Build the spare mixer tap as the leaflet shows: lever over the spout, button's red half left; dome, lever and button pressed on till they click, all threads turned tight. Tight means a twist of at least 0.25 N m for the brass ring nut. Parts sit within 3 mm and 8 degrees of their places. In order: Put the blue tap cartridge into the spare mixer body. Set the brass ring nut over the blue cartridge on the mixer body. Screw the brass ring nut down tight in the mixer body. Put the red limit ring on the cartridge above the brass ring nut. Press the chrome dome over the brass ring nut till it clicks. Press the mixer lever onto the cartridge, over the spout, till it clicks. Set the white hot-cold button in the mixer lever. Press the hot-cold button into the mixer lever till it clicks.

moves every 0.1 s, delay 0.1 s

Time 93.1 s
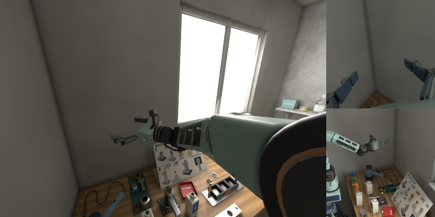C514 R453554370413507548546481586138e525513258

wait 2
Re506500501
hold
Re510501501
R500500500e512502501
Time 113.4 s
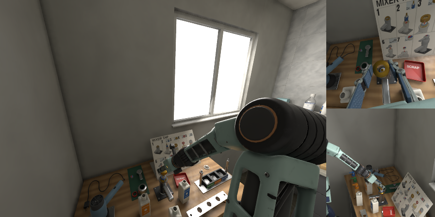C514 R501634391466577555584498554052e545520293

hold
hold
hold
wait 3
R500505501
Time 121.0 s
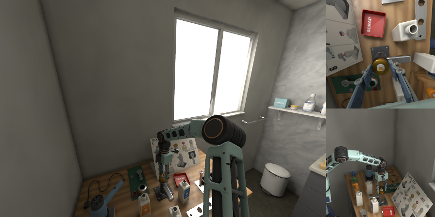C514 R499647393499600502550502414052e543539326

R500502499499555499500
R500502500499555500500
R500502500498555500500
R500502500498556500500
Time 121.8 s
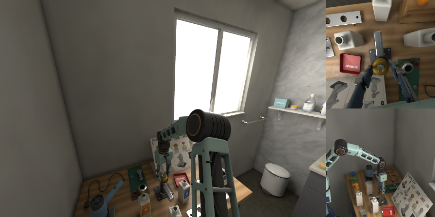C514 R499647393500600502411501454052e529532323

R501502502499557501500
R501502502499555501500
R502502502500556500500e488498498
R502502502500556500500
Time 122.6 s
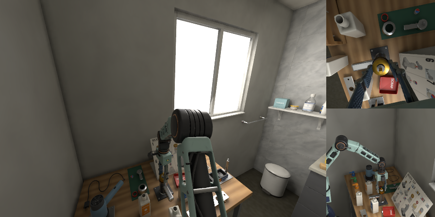C514 R499647393499600502463498593052e516530321

R503502501499556499500e488501499
R503502500499552499500
R503502500499533499500
R503502500499512499500
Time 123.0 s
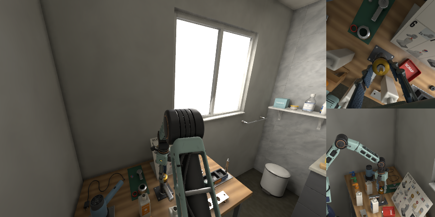C514 R499646393499600503538498592052e511530319

hold
hold
R503502499499523500500
R503502500499542500500
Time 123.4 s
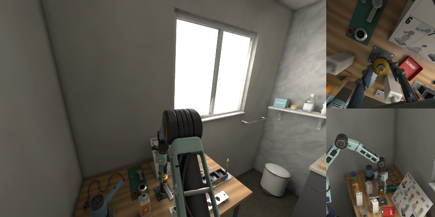C514 R499646393499600503546498589052e510530319

R503502499498532499500
hold
R503502499499502500500
hold
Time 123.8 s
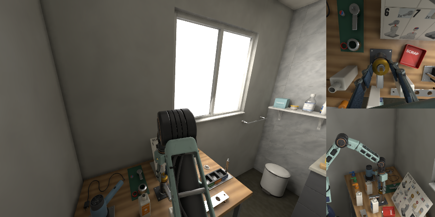C514 R499646393500600503575499566052e506530319

hold
R503501499499500500512
R503501499499496500500
R503501499499478500500
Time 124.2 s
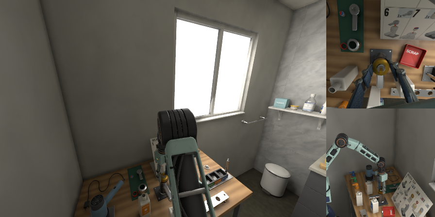C514 R499646393499600503575499566052e506530319

R500500500499458500500
R499500500500449500500
R499500500500447500500e516500503
R500500500500447500500
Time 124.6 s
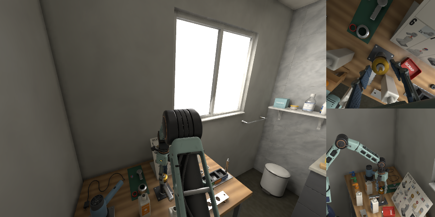C514 R499647393500600502524498597065e510530320

R501500500500447501500
R500500500500448501500
R500500500501447500500
R499500500501448500500
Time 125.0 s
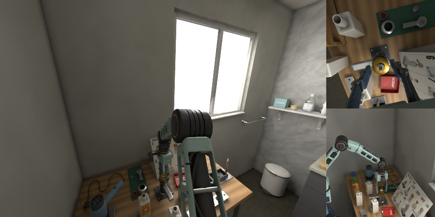C514 R499647393499600502448498585065e516530321

R499500500500448500500
R500500500500448500500
R500500500500447500500e517503503
R500500499500447501500
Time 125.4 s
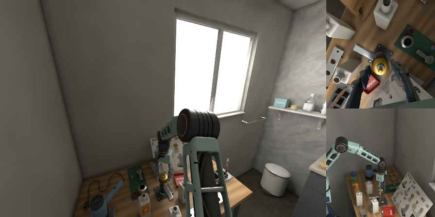C514 R499647393500600502403499524065e521531321

R501500500500447501500
R500500500501448500500
R500500500501448500500
R500500500501448500500
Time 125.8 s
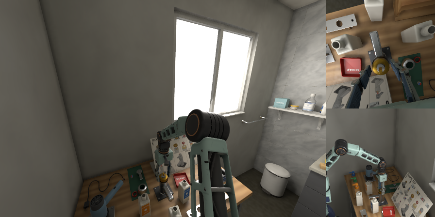C514 R499647393500600502414501448065e528532323

R500500501500447500500
R500500500500447500500e518507505
R500500500501449501500
R500500499501448501500
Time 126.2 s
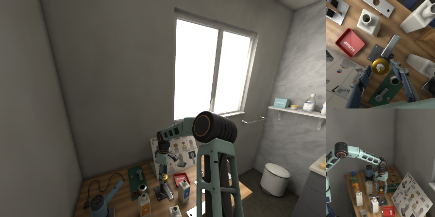C514 R499647393500600502477502403065e535535324

R500500500501448500500
R500500500500447500500
R500500500500448500500e518512506
R500500500501447500500
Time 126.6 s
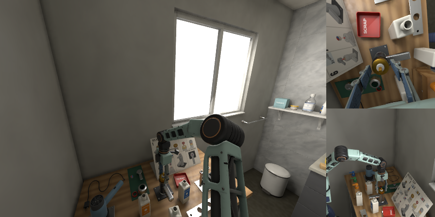C514 R499647393499600501551502414065e542538326

R500500500501450500500
R500500500501469500500
R500500500500489500500
R500500500
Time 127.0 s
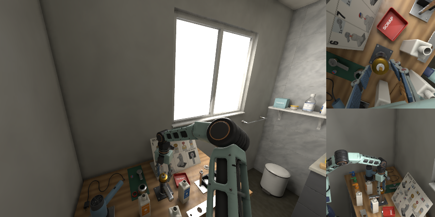C514 R499647393500600502590501456065e548542327

R500500500500500500480
hold
R500500500
hold
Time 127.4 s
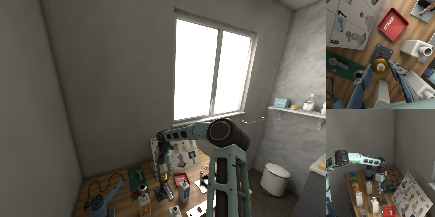C514 R499647393499600502590501457053e548542327

hold
hold
hold
hold
R501500500499522500500
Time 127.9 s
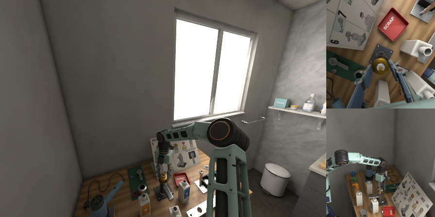C514 R499647393499600502590501456052e548542327

R500500500499544500500
R500501500499553499500
R500501500499553499500e485491496
R500501500499553499500
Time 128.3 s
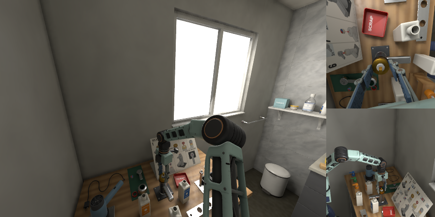C514 R499647393499600502549503413052e543539326

R500501500498553499500
R500501500498552500500
R500501500498552500500
R500501500498552500500
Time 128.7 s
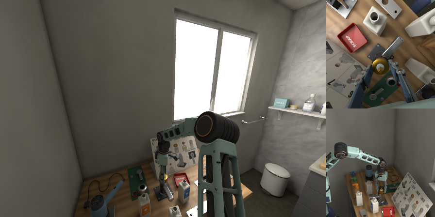C514 R499647393499600503482503402052e536535324

R500501500498553500500e487497499
R500501500498553500500
R500501500498553501500
R500501500498552501500
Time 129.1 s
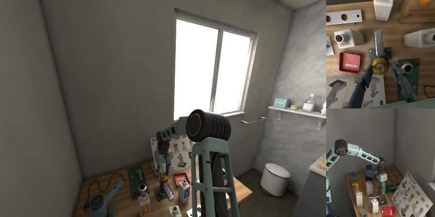C514 R499647393500600503412502452052e529532323

R500501500499552501500
R500501500499552501500
R500501500499552501500
R500501500500553501500e490498498
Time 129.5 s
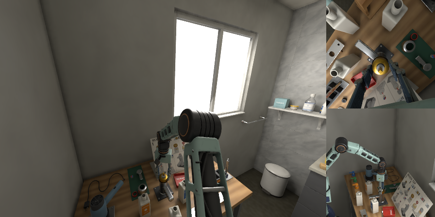C514 R499647393500600502404500528052e522531322

R500501499500552500500
R500501500500553500500
R500501500500553500500
R500501500500553500500
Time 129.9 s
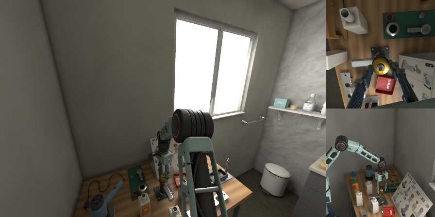C514 R499647393499600502452498587052e517530321

R500501500499553500500
R500501500499552500500e489500499
R500501500499553500500
R500501500499552500500
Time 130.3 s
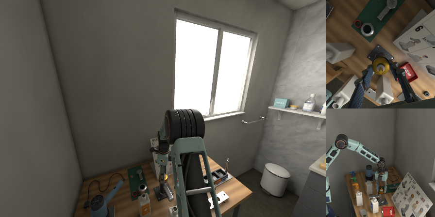C514 R499647393499600502528498596052e511530320

R500501500499549500500
R500501500499531500500
R500501500499511500500
hold
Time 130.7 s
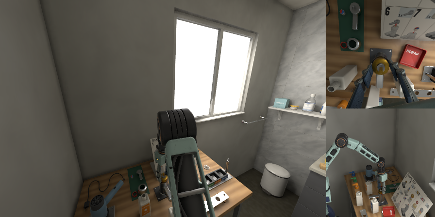C514 R499647393500600503575499566052e506530319

hold
R500501500499500500512
hold
hold
hold
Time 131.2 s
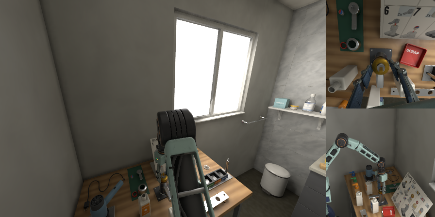C514 R499647393500600502575499566063e506530319

R500499500500496500500
R500500500500478500500
R500500500500458500500
R500500500500449501500e517500502
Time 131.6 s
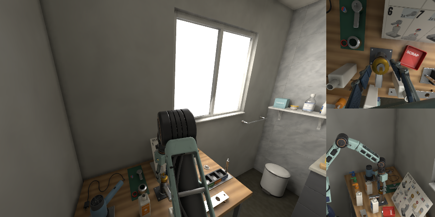C514 R499647393500600502566499575065e507530319

R500500500500448501500
R501500500501447500500
R500500500501447500500
R500500500500448500500
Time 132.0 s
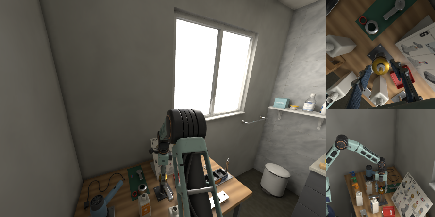C514 R499647393500600502494498600065e513530320

R500500500500448500500
R500500500500447501500
R500500500500448501500e517502504
R500500500500448500500
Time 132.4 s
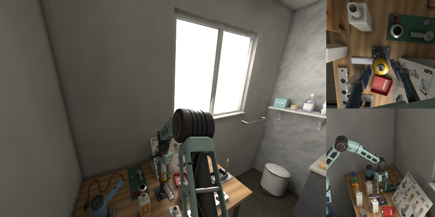C514 R499647393500600502432498573065e518530321

R500500500501448500500
R500500500501448500500
R500500500500447500500
R500500500500448500500e517505504
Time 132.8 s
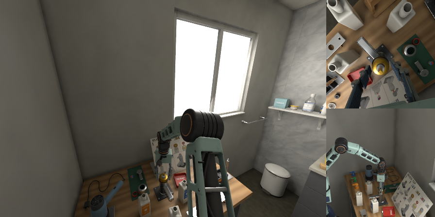C514 R499647393500600502400499504065e525532322

R500500500500447500500
R501499500501448500500
R500500500501448501500
R500500500500447501500
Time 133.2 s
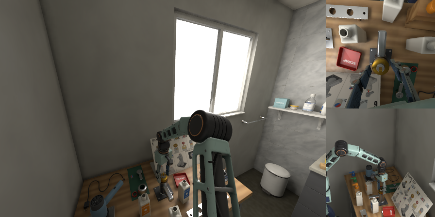C514 R499647393500600502433501426065e531534324

R500500500500447500500
R500500500501448500500e517508504
R500500499501447500500
R500500500501448500500
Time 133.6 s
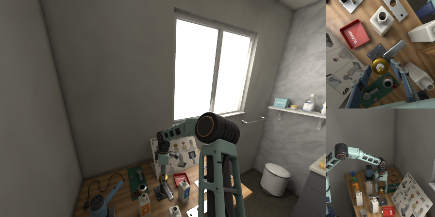C514 R499647393500600502506502400065e538536325

R500500500501447500500
R500500500500448500500
R500500500500452500500e517513506
R500500501500469500500
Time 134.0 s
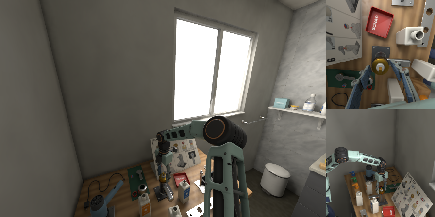C514 R499647393500600502574501433065e545540327

hold
R500500500
R500500500500500500480
R500500500
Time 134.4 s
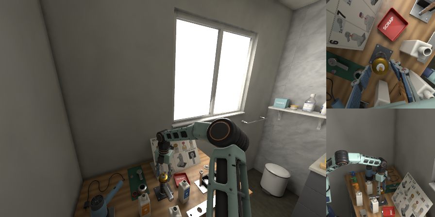C514 R499647393500600502590501456065e548543328

hold
hold
hold
hold
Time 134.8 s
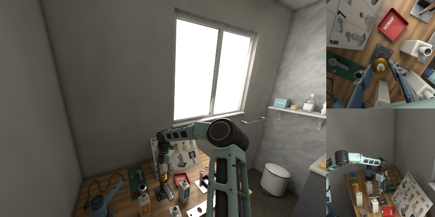C514 R499647393500600502590501456053e548543328

hold
hold
R500501499500522500500
R500501499500544500500
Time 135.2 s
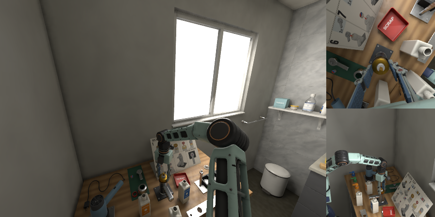C514 R499647393500600502588501453052e548543328

R500501499499553500500
R500501499499553500500
R500501499499553500500
R500501500499553500500e485493497
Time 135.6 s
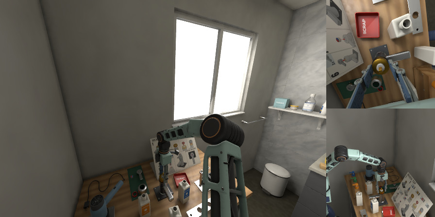C514 R499647393499600502530503405052e541538326

R500501500498552500500
R500501500498552500500
R500501500498552500500
R500501500498552500500
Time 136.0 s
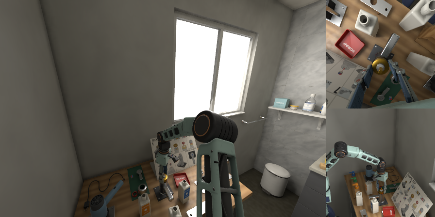C514 R499647393499600503454502411052e534534324

R500501500498552500500e487498500
R500502500498553500500
R500502500498553501500
R500502500499552501500
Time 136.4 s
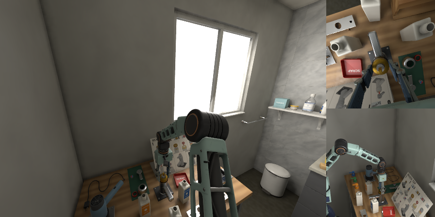C514 R499647393500600502405501469052e527532323

R500502500499553501500
R500502500499552501500
R500502500499553500500
R500502500500553500500e490499498
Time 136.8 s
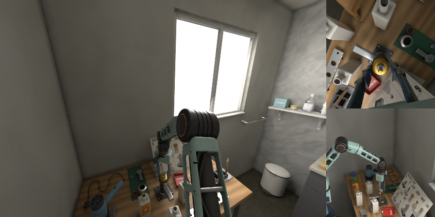C514 R499647393500600502411499545052e521531322

R500502500500553500500
R501502500499552500500
R501502500499552500500
R500502500499552499500
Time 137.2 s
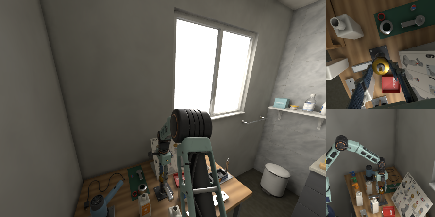C514 R499647393499600502470498595052e516530321

R500502500499552499500
R500502500499552499500
R501502500499552500500
R501502500499549500500e491501500
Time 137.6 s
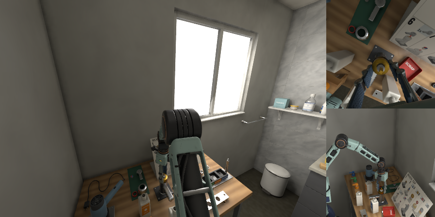C514 R499647393499600503537498593052e509530319

R501502500499532500500
hold
hold
hold
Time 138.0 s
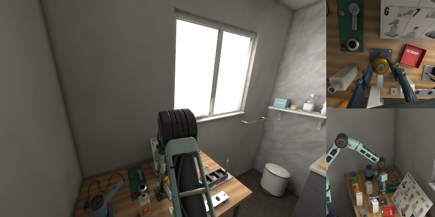C514 R499647393500600503575498566052e507530319

R500501500499500500512
hold
hold
R500500500
R500500500500488500500
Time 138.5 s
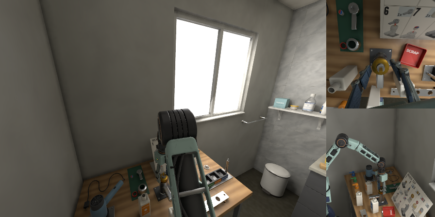C514 R499647393500600502575499566065e506530319

R500500500500467500500
R501500500500452500500
R500500500500448501500
R500500500500448501500
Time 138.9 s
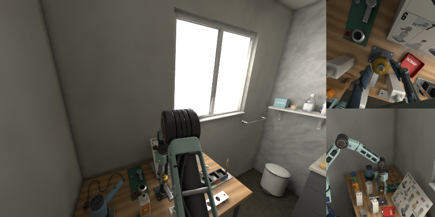C514 R499647393500600502542498591065e509530320

R500500500500448500500
R500500500500448500500
R500500500501448500500
R500500499501448501500e516501502
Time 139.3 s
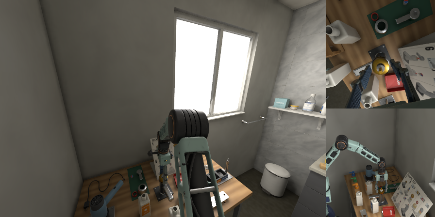C514 R499647393500600502465498594065e515530321

R500500499500448500500
R500500500500447500500
R499500501500448500500
R500500500500448500500
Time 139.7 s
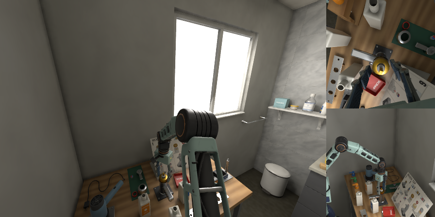C514 R499647393500600502409499542065e521531321

R500500500500448501500e517503503
R500500500500448501500
R501500500501447500500
R500500500501447500500
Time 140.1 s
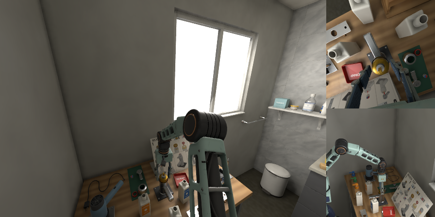C514 R499647393499600502406500466065e527532323

R500500499500448500500e517506504
R500500500500448500500
R500500500501448501500
R500500500501448501500
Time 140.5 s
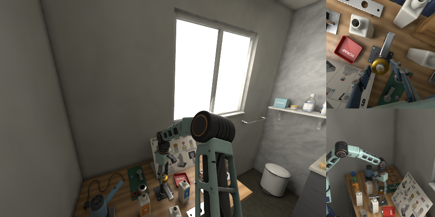C514 R499647393500600502458501409065e534535324

R501500500501448500500
R500500500501447500500
R500500500500448500500e518511505
R500499500500459500500
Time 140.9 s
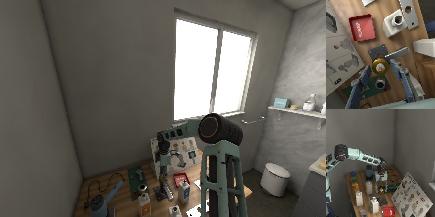C514 R499647393499600502534502406065e540537325

R500500501500480500500
hold
hold
R500500500500500500480
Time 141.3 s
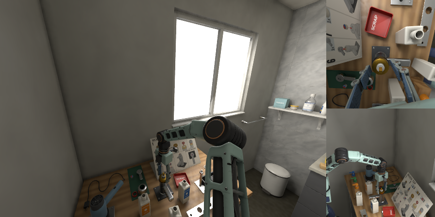C514 R499647393500600501566501425065e544540327

hold
hold
hold
hold
